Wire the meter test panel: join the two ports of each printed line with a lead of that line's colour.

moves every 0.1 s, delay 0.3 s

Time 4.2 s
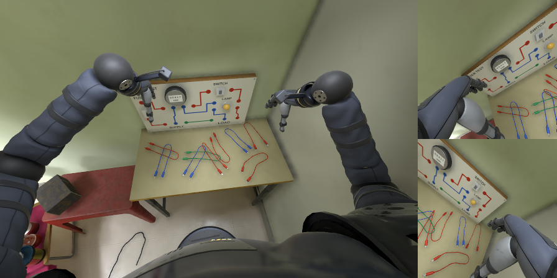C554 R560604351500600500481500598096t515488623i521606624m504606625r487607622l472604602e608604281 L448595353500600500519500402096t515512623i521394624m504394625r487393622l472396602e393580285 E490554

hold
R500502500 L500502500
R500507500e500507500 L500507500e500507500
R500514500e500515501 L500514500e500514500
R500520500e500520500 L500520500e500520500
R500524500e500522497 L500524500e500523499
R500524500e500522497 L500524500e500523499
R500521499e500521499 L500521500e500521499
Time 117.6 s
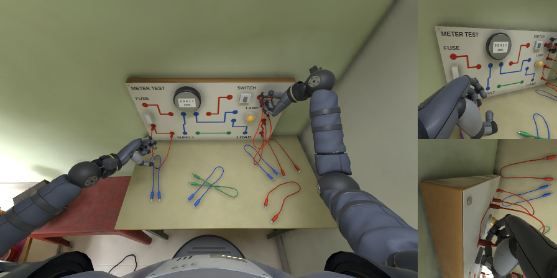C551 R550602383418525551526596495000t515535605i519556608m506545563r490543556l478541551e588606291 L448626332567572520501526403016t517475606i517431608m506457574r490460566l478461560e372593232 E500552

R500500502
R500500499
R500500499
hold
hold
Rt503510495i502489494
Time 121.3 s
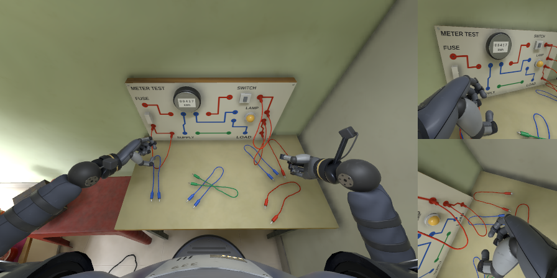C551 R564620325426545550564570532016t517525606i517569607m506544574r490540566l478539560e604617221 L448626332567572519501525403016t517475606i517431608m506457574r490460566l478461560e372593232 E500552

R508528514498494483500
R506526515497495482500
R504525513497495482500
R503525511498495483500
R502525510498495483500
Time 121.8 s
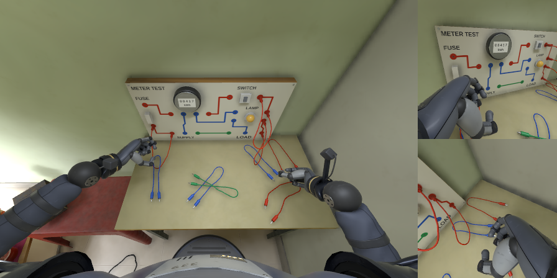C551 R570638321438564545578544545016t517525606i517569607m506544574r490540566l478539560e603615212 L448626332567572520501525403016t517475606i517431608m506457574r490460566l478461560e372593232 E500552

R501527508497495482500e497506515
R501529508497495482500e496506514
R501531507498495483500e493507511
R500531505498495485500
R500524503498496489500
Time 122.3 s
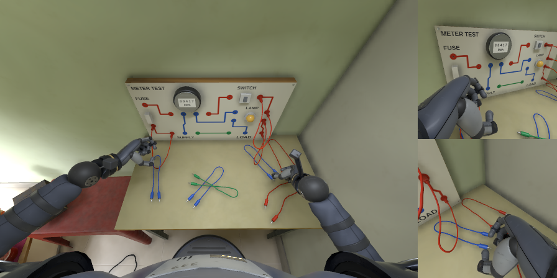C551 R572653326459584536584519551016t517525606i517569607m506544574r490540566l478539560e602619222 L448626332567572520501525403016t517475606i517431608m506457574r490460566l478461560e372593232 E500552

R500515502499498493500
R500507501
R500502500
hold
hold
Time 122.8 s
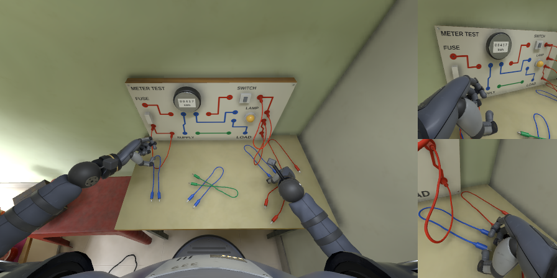C551 R573668329478593531582501558016t517525606i517569607m506544574r490540566l478539560e598622226 L448626331567572520501525403016t517475606i517431608m506457574r490460566l478461560e373593232 E500552

R500503500t501505500i501495500
R501508500500499500500
R501513500
R501515500t500502500i500495500
R500513500
R500509499t500501500i500495500
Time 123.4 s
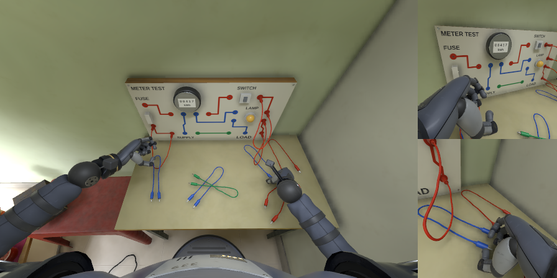C551 R573670329478593530581500558011t518528607i518566607m506544574r490540566l478539560e598622226 L448626332567572520501525403016t517475606i517431608m506457574r490460566l478461560e372593232 E500552

R500505499t500502500i501496501
R500502500t500503500i501495500
Rt500504500i501495500
Rt500501500i499500500
Rt500502499i500498499r500500499l500500499
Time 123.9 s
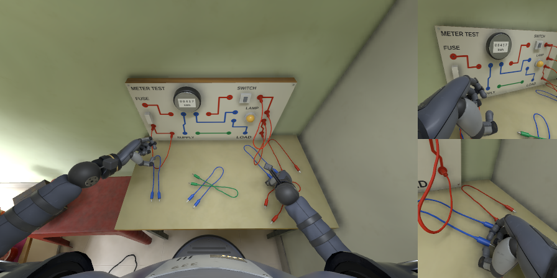C551 R573675329478593530581500559006t518531606i518560608m506544574r490540566l478539560e596623225 L449626332567572520501525403016t517475606i517431608m506457574r490460566l478461560e373593232 E500552

Rt500505497i501495497m500500497r500500497l501500497
Rt500507497i501493496
R500500500m500500497r500500497l501501497
R500497500500499500500t500507498i501492497m500500497r500500497l501501497 L501500500
R499492499500498500500t500505498i501493498m500500497 L505500501498501500500
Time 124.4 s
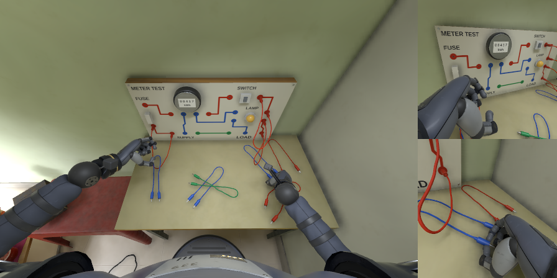C551 R573675329478593531581500558002t518534606i519557607m506544573r490540565l478539559e596623225 L449626332567572520501525403016t517475606i517431608m506457574r490460566l478461560e373593232 E500552

R498486498500496500500t501503499i501496499m500500497r500500497l500500498e511494501 L511500501495501501500
R495479497500493500500t501502499m500500497l500500498e516490501 L521502501490502502500
R490474495500490500500m500500497r500501497l500501498e518488500 L531503501486503502500
R482474491500488500500 L536503502484503503500
R474476487500488500500 L537503503483503504500
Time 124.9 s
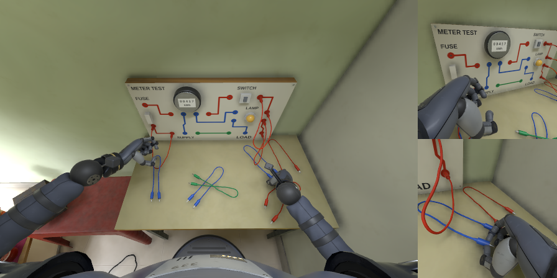C551 R573672328477593530579500561001t517534606i518556608m507544568r490540561l479540554e599622225 L451626332566573516500522402016t517475606i517431608m506457574r490460566l478461560e374595234 E500552

R466477483500489500500 L537503503482503504500
R462478481500489500500 L539504502482503503500
R460480482500488501500e497502501 L542507502483503504500
R460482485500488501500t500503498r500501500e496504506 L544510502483504504500
R459487493500487500500t500504498i500495497m500501499r500501499e491508513 L547513502484504503500
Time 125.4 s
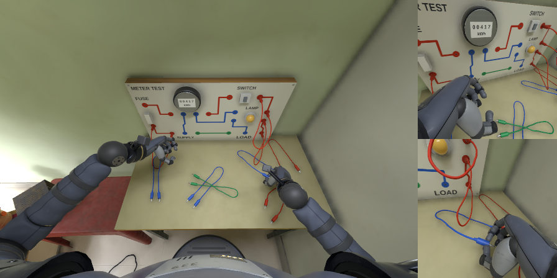C551 R563660323472593525567500574001t518534606i519557608m507544565r490541558l479541552e604618224 L467628332563577493495495400016t517475606i517431608m506457574r490460566l478461560e385608253 E500552

R457492501500485500500i501494496l500501499e487512520 L549515502484503503500
R456496509500484500500t500505497m500501498r499501498e485512527 L547516500484503504500
R456498514500483500500t500506497i501493496e484511532 L542516498484503504500
R458498516500483501500t500507497e484509533 L533517494485503503500
R462499514500485501500t501507497e485508530 L524517490487502502500
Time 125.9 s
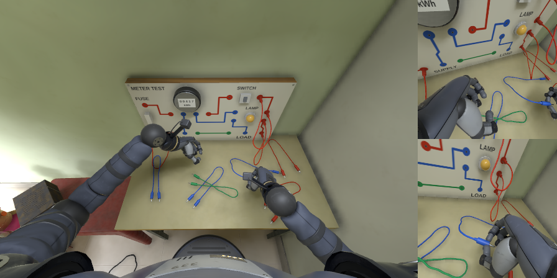C551 R538650316467593517545499589001t518534606i518556608m507545564r490542558l479541552e600621229 L494634332557573462489461409016t517475606i517431608m506457574r490460566l478461560e407615275 E500552

R472499510500489501500 L514513490491501502500
R482499506500493500500t501505497l500500499 L507507493494501501500
R492499502i501494497 L503503496
R498499501500499501500t500502499i501497498
Rm500500501r500500501l501500501
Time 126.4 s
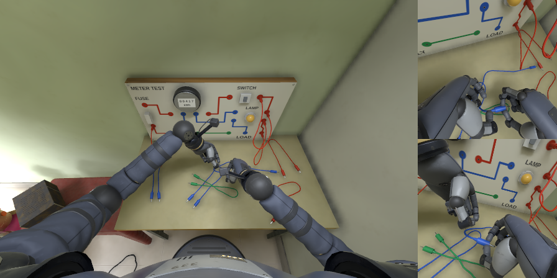C551 R518650322463593508520500598001t518534606i519556608m507545563r489543556l478542551e591626244 L510642328551564442488439422016t517475606i517431608m506457574r490460566l478461560e424616284 E500552

Ri501496498
Rm500499502
hold
hold
hold
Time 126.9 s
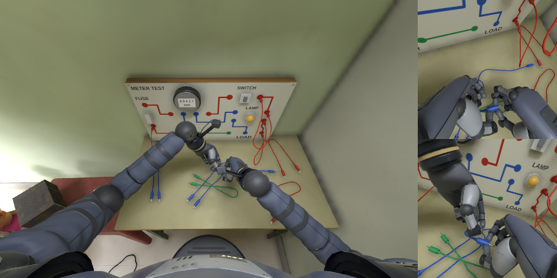C551 R515649323463593506516500599002t518534606i519557608m507545564r490542557l478542551e590626246 L511643327550562439487436424016t517475606i517431608m506457574r490460566l478461560e425617284 E500552

hold
hold
hold
hold
Lt500499500i500501500
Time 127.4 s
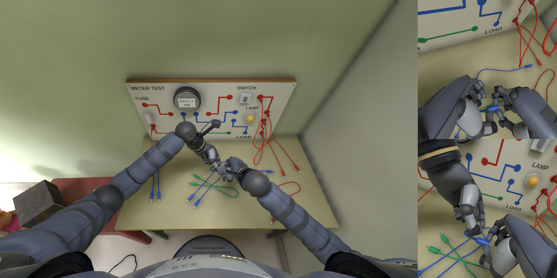C551 R515649323463593506516500599001t518534606i519557608m507544565r490543557l479542552e590626246 L511643327550562440487436424016t517475606i517431608m506457574r490460566l478461560e425617284 E500552

L501503497500500498500t500495500i500505500
L501507494501500496500
L502511491501500494500i500505500
L502512490501499494500i500505500
L501510491t500499500i500505500
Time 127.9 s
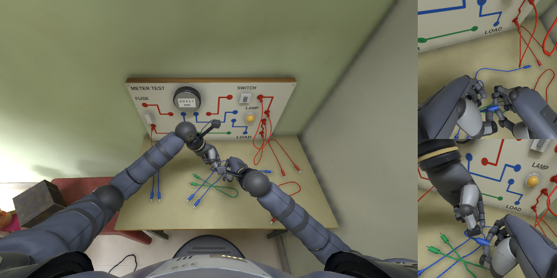C551 R515649323463593506516500599001t518534606i519557608m507544565r490543557l479542552e590626246 L511644326551561440487436424014t517474606i517432608m506457574r490460566l478461560e424617283 E500552

L500507494t501498500i501505500
L500504497t501497500i501505500
Lt500497500i501505500
Lt500497500i500501500
Lt500497500
